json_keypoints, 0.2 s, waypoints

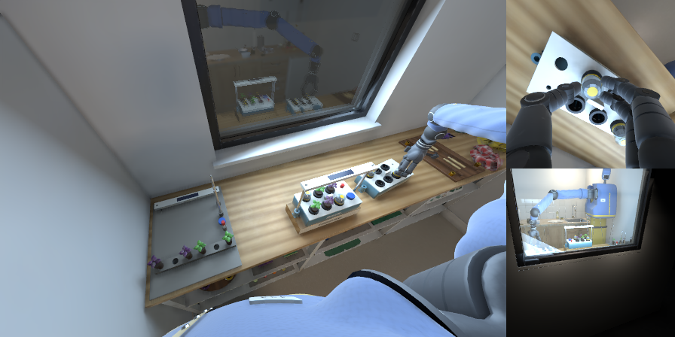R 621 -996 127, 0 0 -100, -70 71 0, 31, tips 0 -27 176, 15 27 178, -15 27 178. Base. Camera 134 -29 884, 66 -14 -74, -21 -98 -1
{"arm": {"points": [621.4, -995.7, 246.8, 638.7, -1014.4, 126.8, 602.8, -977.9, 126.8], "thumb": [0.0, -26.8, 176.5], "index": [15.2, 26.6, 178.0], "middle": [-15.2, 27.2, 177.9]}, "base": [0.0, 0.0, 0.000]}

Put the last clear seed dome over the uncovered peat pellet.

{"arm": {"points": [621.4, -995.1, 240.4, 633.7, -1008.5, 120.4, 608.3, -982.6, 120.4], "thumb": [0.0, -22.8, 175.5], "index": [15.2, 22.6, 177.0], "middle": [-15.2, 22.5, 176.9]}}
